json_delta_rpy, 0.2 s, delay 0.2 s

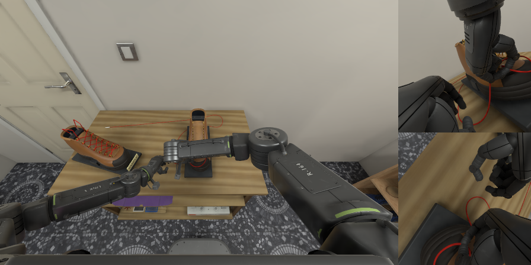R 466 38 102, 20 -69 -70, 43 70 -57, 0, tips 15 34 90, 16 42 91, 6 38 54, -8 35 48, -18 34 44. L 455 146 80, 25 -41 -88, -93 15 -34, 6, tips 14 -26 90, 15 -53 92, 5 -37 62, -9 -33 56, -18 -33 50. Base. Head 0 50. Camera 131 2 714, 64 0 -77, 0 -100 0

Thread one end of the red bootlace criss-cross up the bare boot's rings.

{"right": {"position": {"x": -1.1, "y": -1.9, "z": 6.3}, "rotation": {"roll": 1.7, "pitch": 0.0, "yaw": -4.5}}, "left": {"position": {"x": -4.5, "y": -0.4, "z": 5.2}, "rotation": {"roll": 7.1, "pitch": -2.4, "yaw": -2.7}}}
